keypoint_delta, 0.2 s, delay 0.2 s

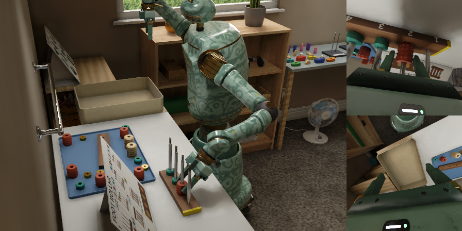R -118 522 1848, -1 100 0, 16 0 -99, 110. L 40 875 1093, -62 75 -23, 35 0 -94, 50. Base. Camera 933, 0 47 88, 100 -1 0

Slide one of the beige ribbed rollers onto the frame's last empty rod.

R500500500 L525452511500500499500500499 B500500500
